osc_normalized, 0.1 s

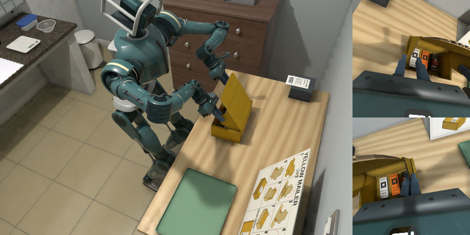R 473 -87 140, 71 1 -70, -1 -100 -3, 2. L 438 116 167, 66 -3 -75, 7 -99 11, 25. Base. Camera 727 -926 1153, -34 57 -75, 90 43 -8

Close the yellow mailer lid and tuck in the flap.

[0.000, 0.000, 0.000, 0.000, 0.000, 0.000, 1.00, -0.027, 0.055, 0.020, -0.190, 0.145, 0.018, 0.51, 0.000, 0.000, 0.000]
